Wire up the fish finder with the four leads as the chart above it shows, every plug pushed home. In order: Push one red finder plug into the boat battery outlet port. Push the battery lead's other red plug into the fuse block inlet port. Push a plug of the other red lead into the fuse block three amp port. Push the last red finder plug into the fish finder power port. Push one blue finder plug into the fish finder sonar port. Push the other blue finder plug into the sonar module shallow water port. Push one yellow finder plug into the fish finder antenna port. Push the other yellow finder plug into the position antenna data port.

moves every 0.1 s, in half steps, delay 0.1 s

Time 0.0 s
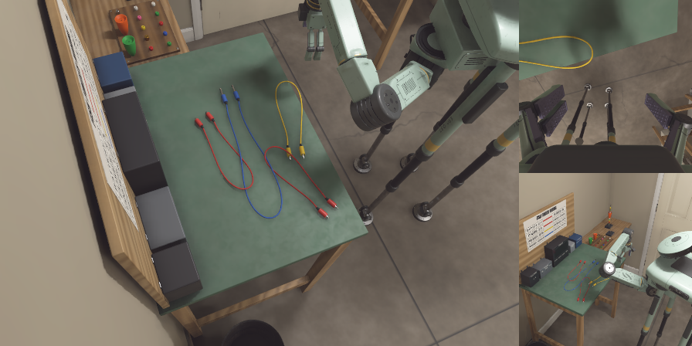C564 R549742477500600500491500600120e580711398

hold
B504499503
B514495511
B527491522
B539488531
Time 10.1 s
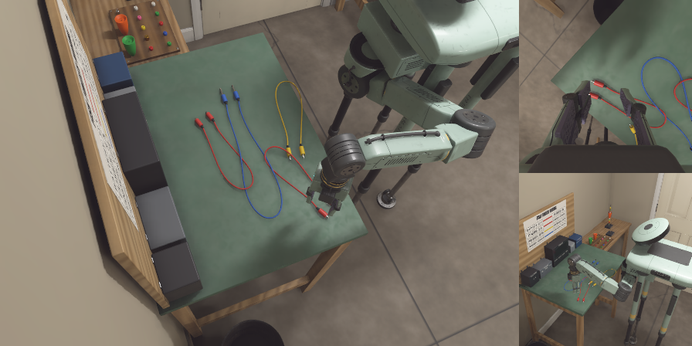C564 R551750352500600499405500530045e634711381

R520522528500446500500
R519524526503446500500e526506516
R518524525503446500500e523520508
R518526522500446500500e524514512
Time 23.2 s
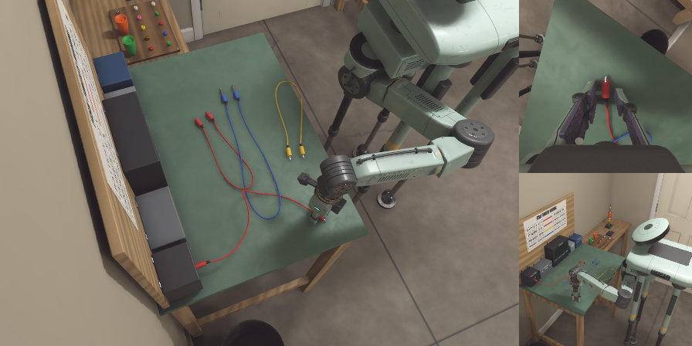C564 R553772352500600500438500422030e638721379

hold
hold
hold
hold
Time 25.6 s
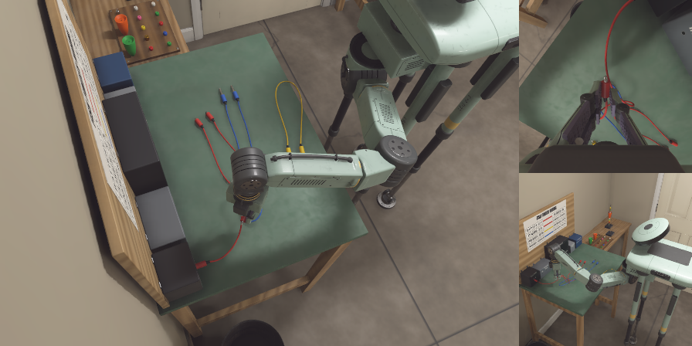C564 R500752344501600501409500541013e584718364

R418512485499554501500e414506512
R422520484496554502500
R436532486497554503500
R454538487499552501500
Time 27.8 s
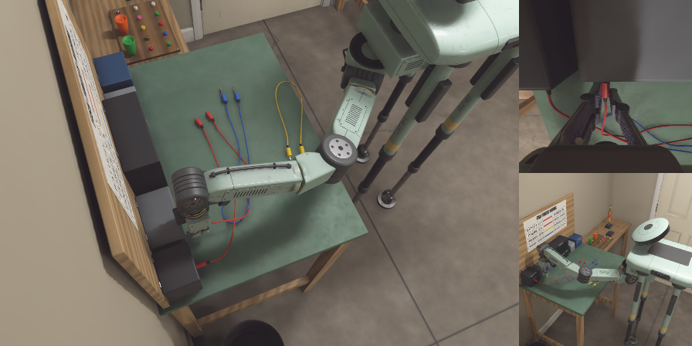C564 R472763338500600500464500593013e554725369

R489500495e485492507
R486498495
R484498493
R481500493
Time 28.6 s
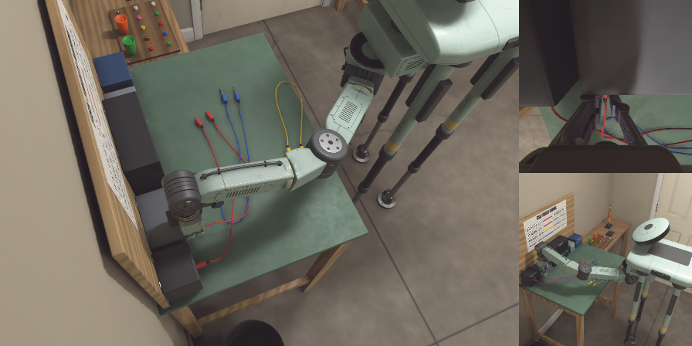C564 R469763337501600501464500593012e548724372

R501498501500500500500
R504498501
hold
hold
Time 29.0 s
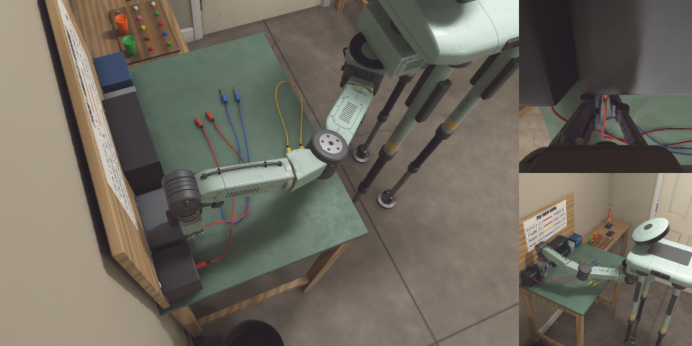C564 R469763337501600500464500593012e549724372

R501498501500500500517
hold
hold
hold
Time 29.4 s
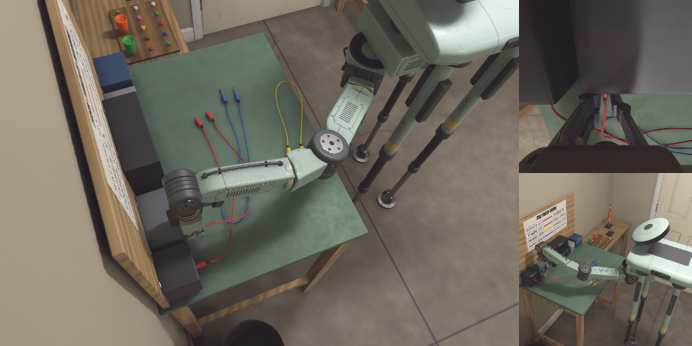C564 R469763337501600500464500593019e549724372

hold
hold
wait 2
R504484501
R507466507500502500500
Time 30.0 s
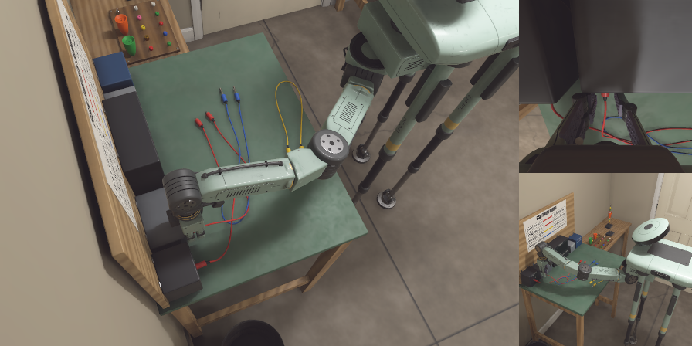C564 R469763337501600500464500593030e549724372

R510448521500516500500
R509442539500530500500
R507454568500536500500e525474497
R501474592500536500500e525482494
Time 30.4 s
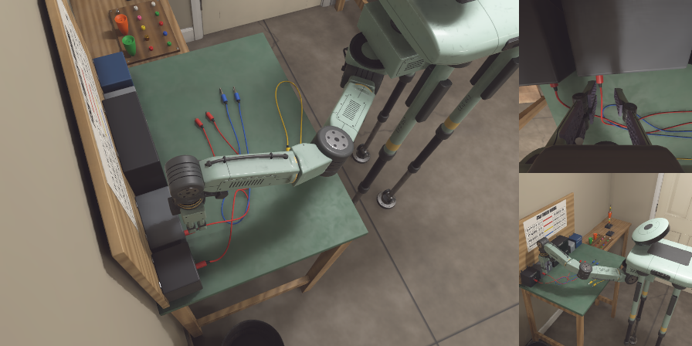C564 R471753342501600500475500597030e551720372

R498488603501536499500e518494495
R497498608501536499500e510500496
R496502609501536499500e507490501
R494502608503536500500e502478507
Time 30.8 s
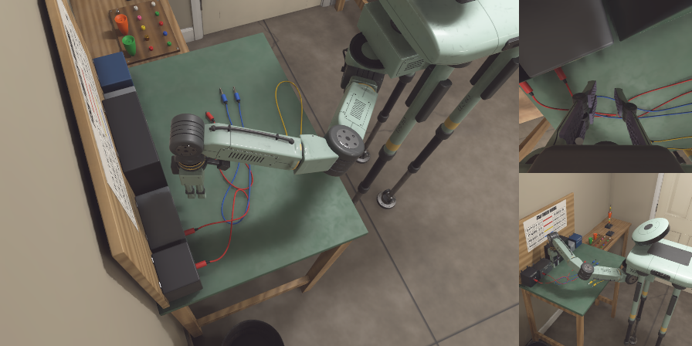C564 R471749363501600499502501600030e556717370

R494502610503536500500e495484509
R494504610503538500500e485494507
R494502610501538499500e478500509
R496504609501536499500e472502512
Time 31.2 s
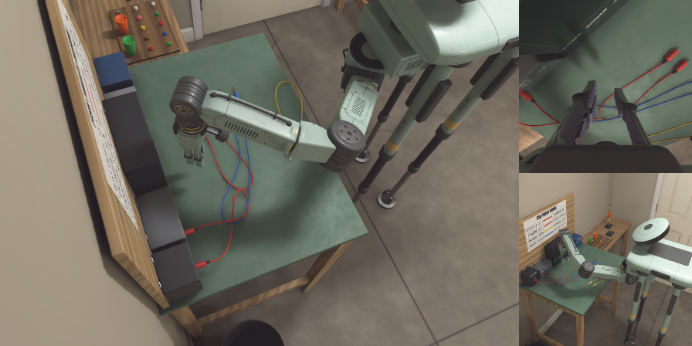C564 R471749387500600499530501595030e556714372

R496510609503536500500e469506512
R495520603503536500500e466510512
R496532588503538500500e469516509
R497540564501536501500
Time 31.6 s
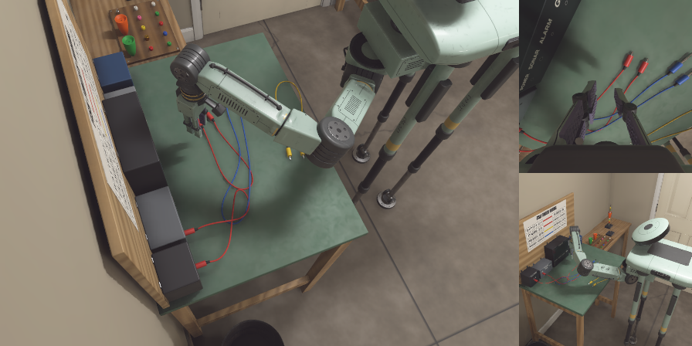C564 R470752410500600499555500584030e549715375

R498540542500536500500
R499534524501536499500
R499524513503538500500
R499512507501534501500
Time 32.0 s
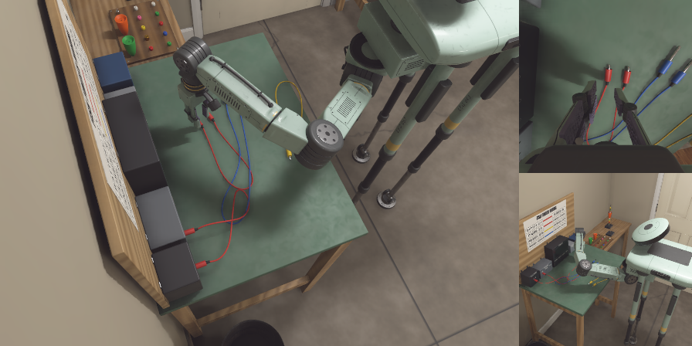C564 R470760421501600499576500565030e544720375

R500506503500520500500
hold
R500502500
hold
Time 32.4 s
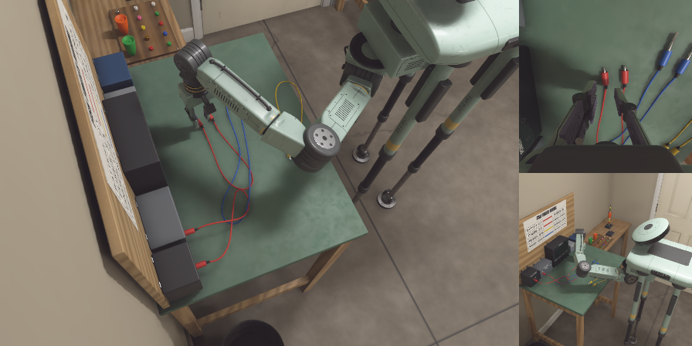C564 R469762422500600500585500552030e544723375

hold
hold
R501518501500496500500e507502496
R503538500500492500500e507510493
R503542500500490500500e504516493
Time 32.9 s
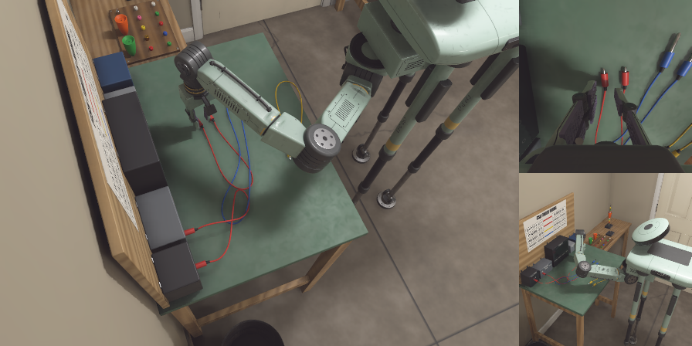C564 R470765422500600500584500554030e544723375

R500536500500492500500e503516494
R500524500500496500500
R500516500
R500508500
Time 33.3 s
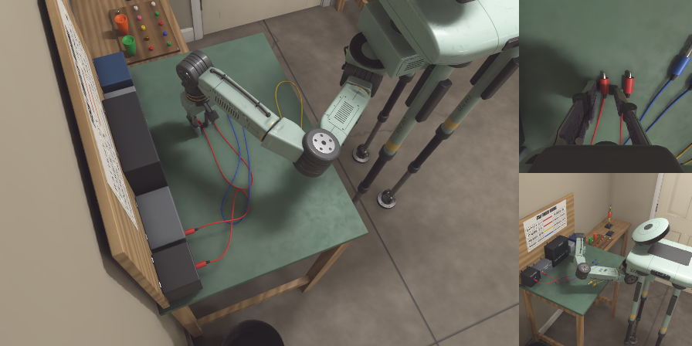C564 R470772422501600500582500558030e544726374

hold
R500500500500500500470
hold
hold
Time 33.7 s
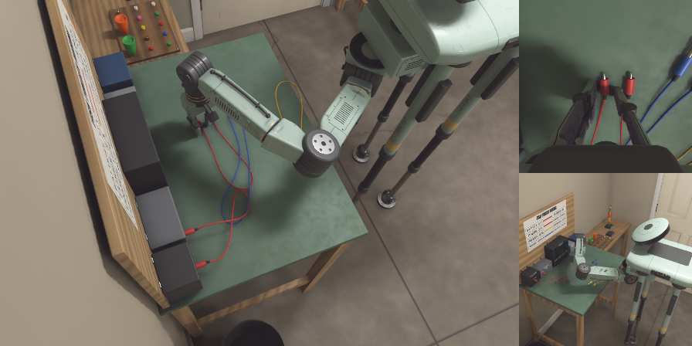C564 R470772422501600500582500558028e544727373

hold
hold
hold
hold
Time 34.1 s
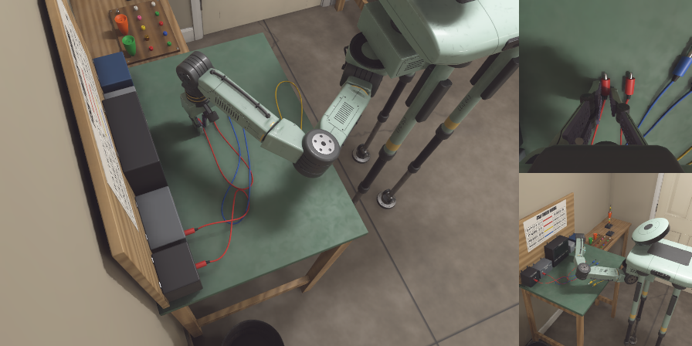C564 R470772422501600500582500558013e544727373

hold
hold
hold
R501486496
R501468490500498500500
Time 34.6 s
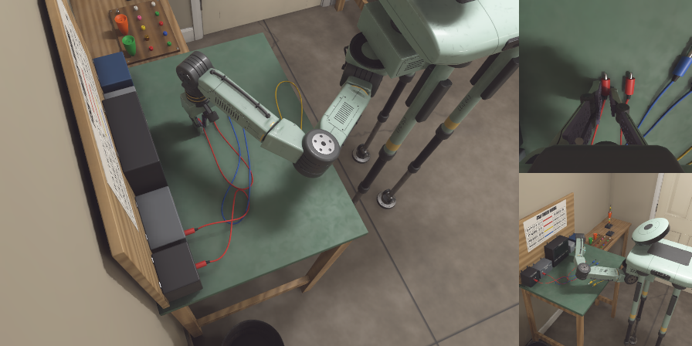C564 R470772422501600500582500558013e544727373

R501450484500488500500
R501438476500478500500e513462504
R500436456500466500500
R503442436500456500500
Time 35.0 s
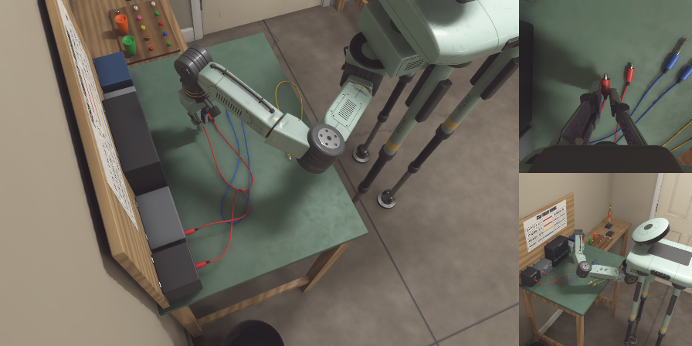C564 R470760417500600500574500567013e546721374

R501462418500450500500
R502484408500450500500e532486489
R503498404499452499500e532490489
R502500402497450500500e528494491
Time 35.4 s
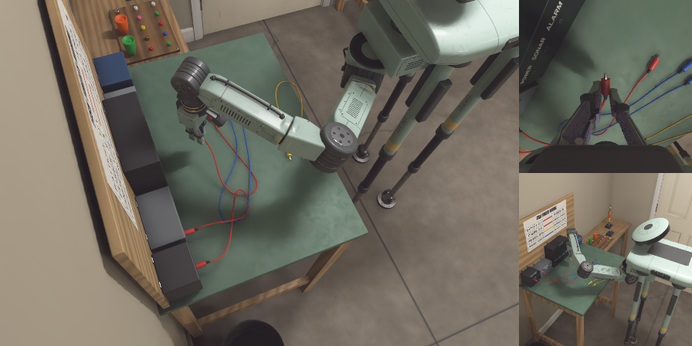C564 R470754399501600501545499590013e552717372

R501500404499452501500e521498492
R502500402499450501500e517498494
R501504407497452500500e510500496
R496510408497450500500e501502499
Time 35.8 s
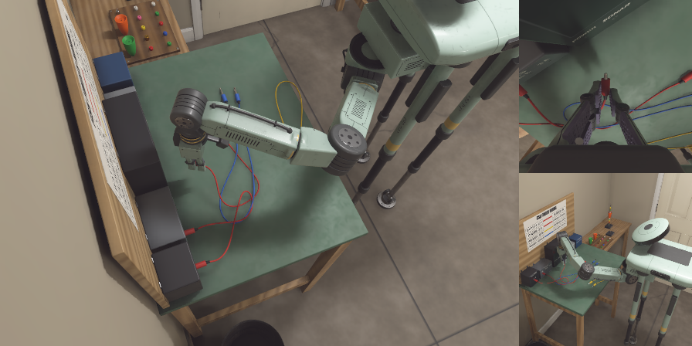C564 R471754378500600501508499600013e557716371

R490522424500450500500e492506500
R483532445500452500500
R481536468497462500500
R483532486497472500500
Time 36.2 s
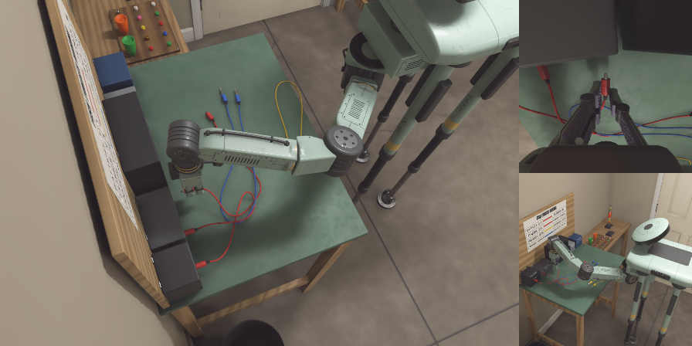C564 R468759363501600501472499596013e556718370

R489520495499486501500
R494512497
R497506500
hold
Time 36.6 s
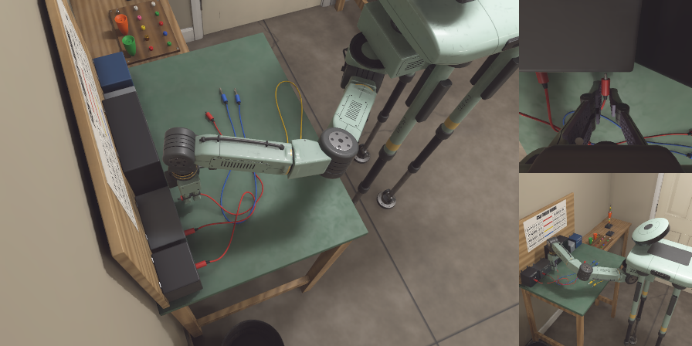C564 R466763361500600500464500593013e554720371

hold
hold
hold
R494500497
R490500496
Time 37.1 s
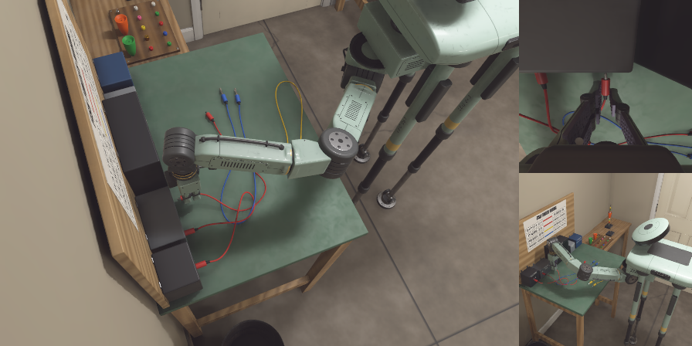C564 R466763361500600500464500593013e554720370

R491500497
R494500497
R494500497
R491500497
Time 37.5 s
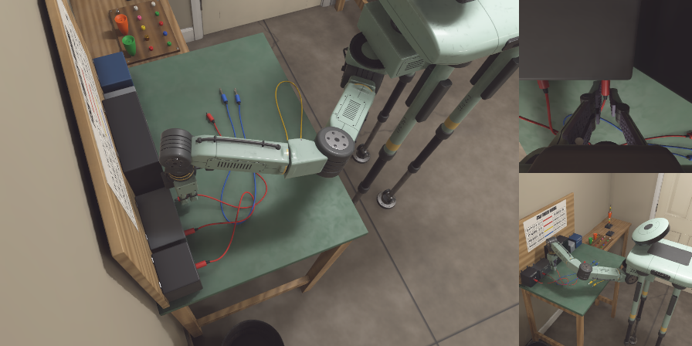C564 R464763361500600500464500593013e552721371

R487500496
R484500496
R483500495
R481500493
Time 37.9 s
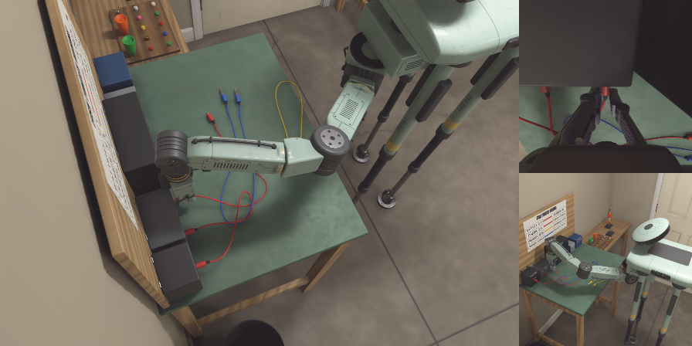C564 R462763360501600500464500593013e549721372

hold
hold
hold
R497500500500500503500
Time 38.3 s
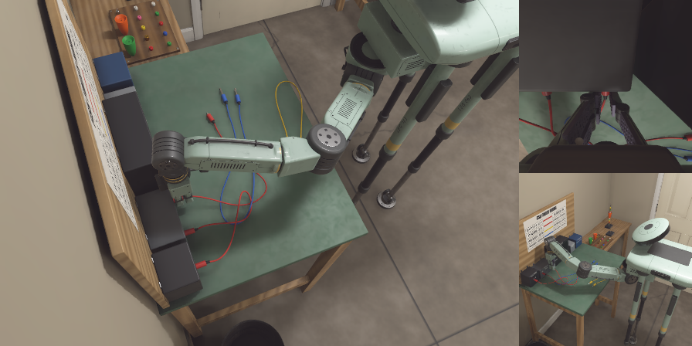C564 R461763359502600500464500593013e547721373

R501500501
R503500503500500500500
hold
hold
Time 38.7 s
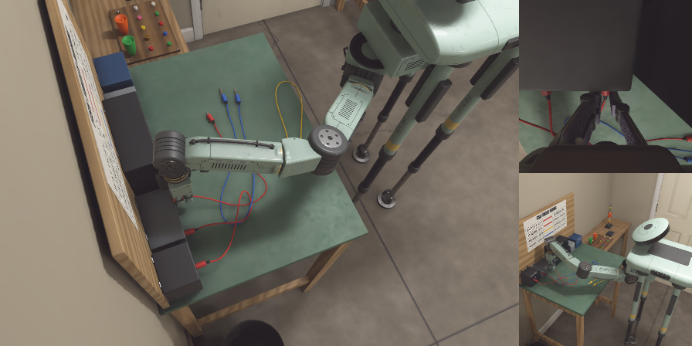C564 R461763359501600500463500593013e548721373

R503500503500500500517
hold
R501500501
hold
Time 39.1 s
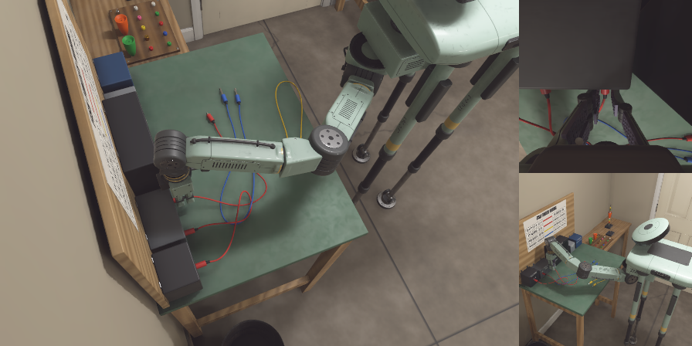C564 R462763360501600500463500593022e548721373

hold
hold
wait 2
R507486504
R516472510500504500500e517478500
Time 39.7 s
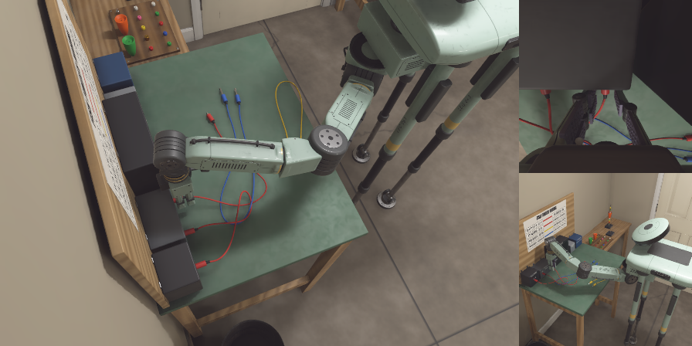C564 R462763360501600500463500593030e548721373

R526458519500516503500
R530452532500530503500
R532456556499536504500
R529468580500536506500
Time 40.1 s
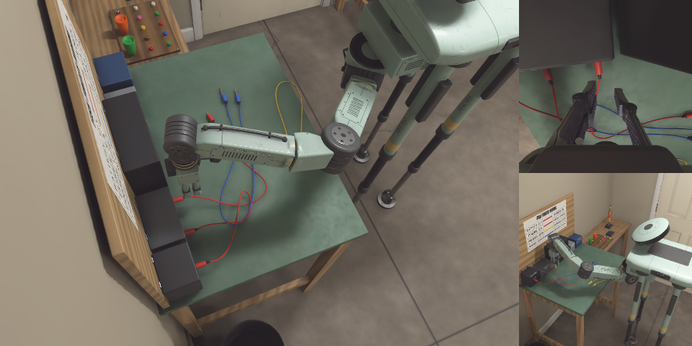C564 R467753366499600500478500598030e554716372

R522484590502536504500e530494492
R518496597502538504500e518494495
R515502600502538504500e511500497
R515502600502536504500e503506497
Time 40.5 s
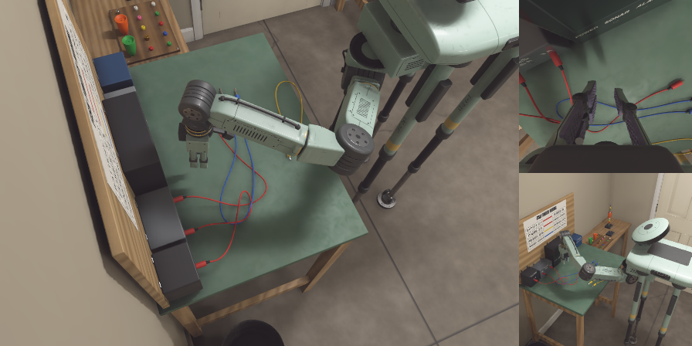C564 R472750386494600500506501600030e561714370

R512502597503536506500e496508499
R514504599504538504500e492508500
R515512597504538504500e486512500
R514518593504536504500e482518499
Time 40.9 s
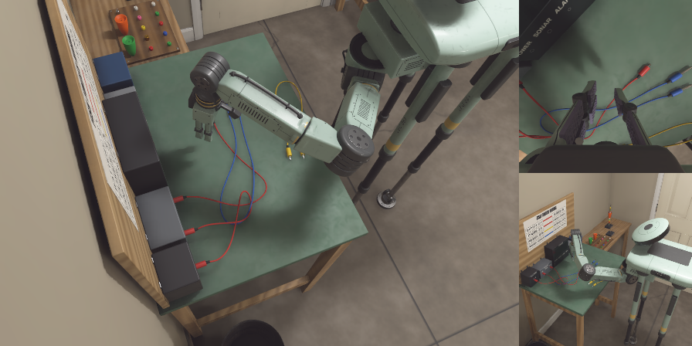C564 R476751407491600503533500594030e561715370

R512528580504536504500e483524498
R510536562504538504500e489530495
R508536541504538504500
R505530524504536504500
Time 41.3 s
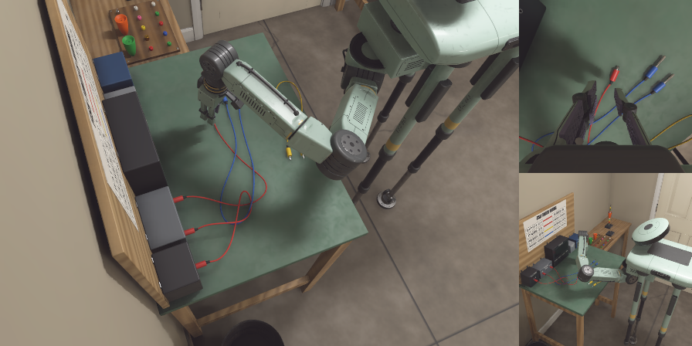C564 R479757423489599508558500581030e558720369

R503520514504538504500
R502512507504534504500
R502506504504520501500
hold
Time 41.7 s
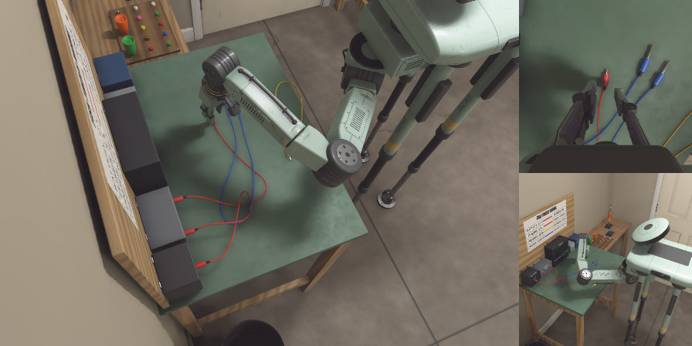C564 R479761425489598513577500564030e557727367

R500500500500502500500
hold
hold
R499520499500506500500
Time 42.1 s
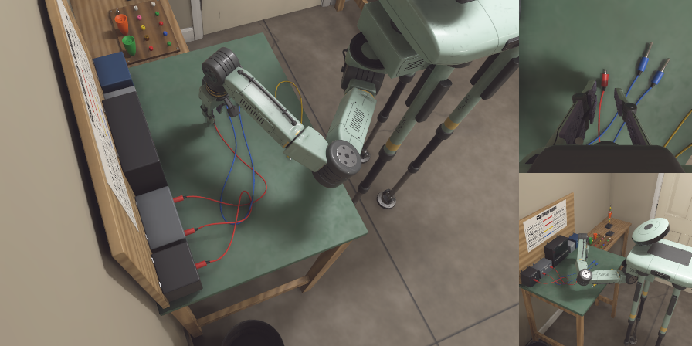C564 R479761425489598514578500563030e557728367

R497538497500512500500e501520496
R497544497500514500500e501522496
R500536500500514500500
R500526500
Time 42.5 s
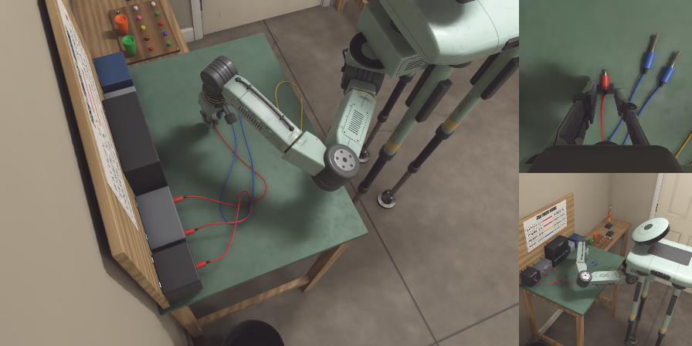C564 R479769425490598515583500556030e557732367

R500516500
R500508500
hold
hold
R500504500500500500470
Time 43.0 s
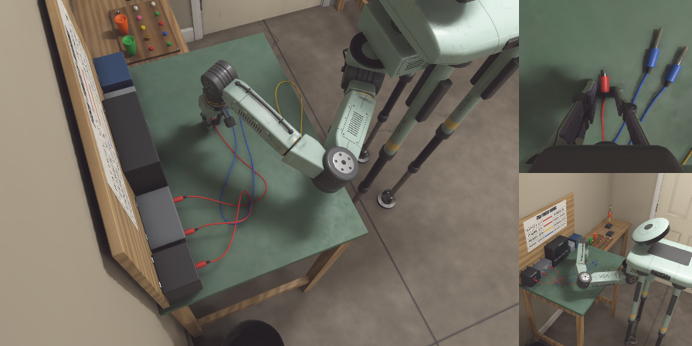C564 R479772425490598515584500554030e557734366

hold
hold
hold
hold
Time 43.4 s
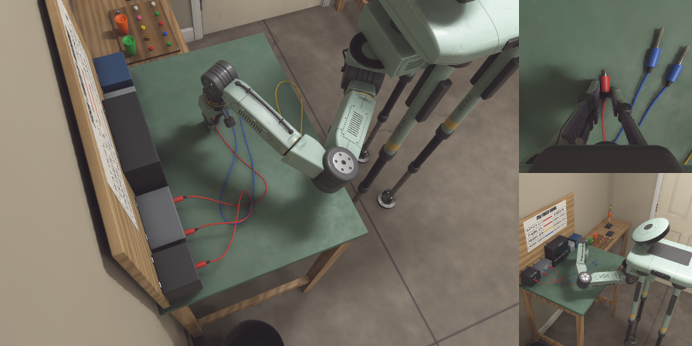C564 R479772425490598515584501554014e557734366

hold
hold
hold
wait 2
R501492499
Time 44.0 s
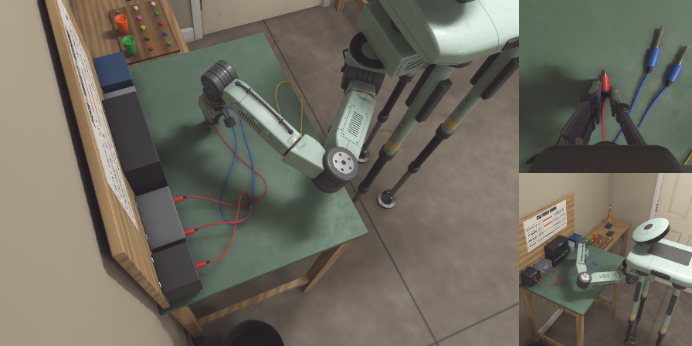C564 R479772425490598515584501554013e557735366

R498482496501498499500
R497468492500486500500
R495458487500472500500
R494452480500464500500e511460503
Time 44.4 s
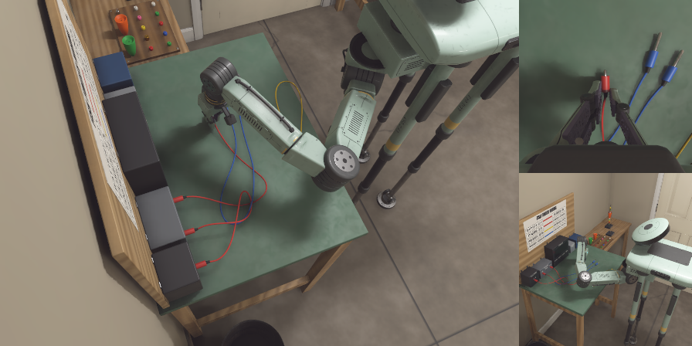C564 R478767424489598514580500560013e557733366

R492450473500464500500e513456504
R488454464500464500500
R485464455500464500500
R483478448500464500500
